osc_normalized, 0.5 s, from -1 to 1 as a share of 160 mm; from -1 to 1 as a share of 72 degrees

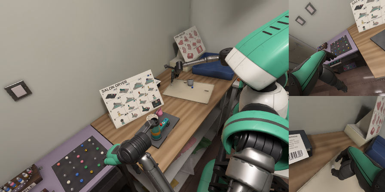R 653 -477 69, 23 10 -97, 40 -92 0, 14, tips 15 26 124, 15 67 126, 6 44 74, -10 40 66, -22 40 59. L 446 429 278, 0 0 -100, -100 0 0, 96, tips 15 12 123, 21 -106 124, 4 -106 125, -13 -107 122, -28 -104 102. Base. Camera 164 602 799, 49 -64 -59, -84 -52 -15

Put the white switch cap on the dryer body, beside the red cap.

[0.016, -0.055, -0.118, 0.002, -0.004, -0.008, 0.70, 0.000, 0.000, 0.000, 0.000, 0.000, 0.000, 0.000, 0.000, 0.000, 0.000, 0.000, 0.000, 0.000, 0.000, 0.000, 0.000, 0.000, 0.000, 0.000, 0.000, 0.000, -1.00, 0.000, 0.000, 0.000, 0.000, 0.000, 0.000, 0.000, 0.000, 0.000, 0.000, 0.000, 0.000, 0.000, 0.000, 0.000, 0.000, 0.000, 0.000]
